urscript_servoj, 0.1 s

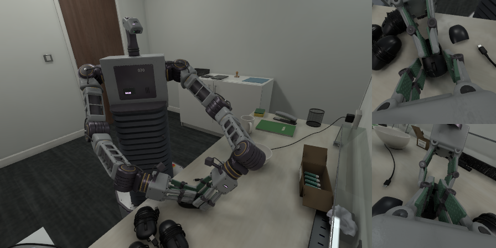R joints 44 -7 -35 51 -96 53 -73, 684 224 43, 15 94 -32, 99 -16 0, 12. L joints 55 31 -39 51 -92 94 -91, 692 263 31, -10 -63 -77, -99 16 0, 54. Torso joints 246. Camera 1167 180 544, -90 8 -42, 11 99 -4
servoj([0.7621, -0.1274, -0.6095, 0.8921, -1.6824, 0.9178, -1.2752]) # right
rq_move(229) # right
servoj([0.9676, 0.5462, -0.6848, 0.8926, -1.5979, 1.6469, -1.5964]) # left
rq_move(132) # left
set_torso([0.246])

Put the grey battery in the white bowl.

servoj([0.7637, -0.1214, -0.6135, 0.9038, -1.6886, 0.9197, -1.2592]) # right
rq_move(237) # right
servoj([0.9652, 0.5454, -0.6872, 0.8885, -1.6015, 1.6444, -1.5982]) # left
rq_move(151) # left
